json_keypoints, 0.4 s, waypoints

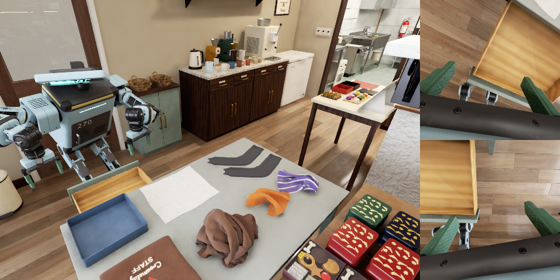R 446 -424 969, 1 1 -100, 0 -100 -1, 110. L 556 8 940, 1 0 -100, 0 -100 0, 110. Base. Camera 1500 -662 1649, -49 70 -51, 82 57 0
{"right": {"points": [444.7, -424.7, 1089.4, 445.7, -359.1, 969.8, 445.7, -489.1, 969.1]}, "left": {"points": [555.4, 7.5, 1060.1, 556.2, -57.2, 939.9, 556.4, 72.8, 940.3]}, "base": [0.0, 0.0, 0.000]}

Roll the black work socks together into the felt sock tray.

{"right": {"points": [444.3, -424.4, 1133.4, 445.6, -359.3, 1013.5, 445.6, -489.3, 1013.3]}, "left": {"points": [555.4, 7.4, 1103.3, 556.2, -57.2, 983.1, 556.3, 72.8, 983.6]}}
